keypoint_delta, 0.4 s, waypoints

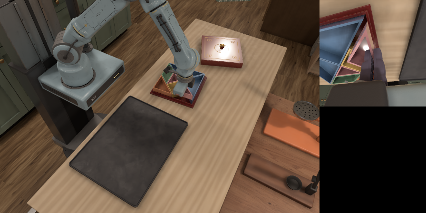R 114 804 727, 1 100 -1, -41 0 -91, 2. Base. Camera 881, 1 78 63, 100 -1 0

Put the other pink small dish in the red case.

R501508501497499497501499505
